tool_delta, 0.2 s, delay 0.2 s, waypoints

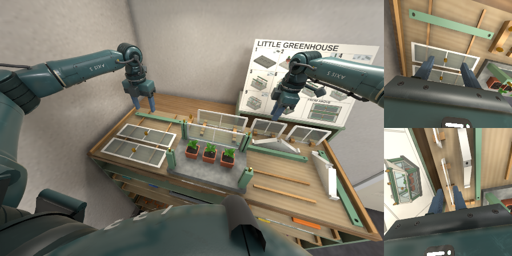R 344 351 437, 1 100 4, -28 4 -96, 24. L -203 342 479, 0 100 0, 96 0 -28, 64. Base. Camera 490, 0 70 72, 100 0 0

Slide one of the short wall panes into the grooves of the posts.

R500501535500500500500 L499501499500500499500 B500500500
